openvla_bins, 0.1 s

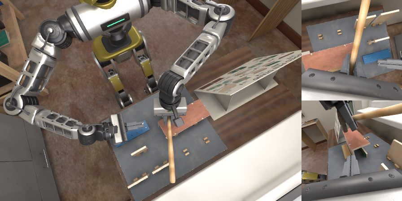R -43 103 655, 90 -10 43, 27 90 -34, 1. L 69 82 607, 6 62 78, -100 4 4, 12. Base. Camera 806, -6 -34 -94

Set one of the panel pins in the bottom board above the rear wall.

145 123 130 128 127 125 0 128 128 128 128 128 128 0 128 128 128
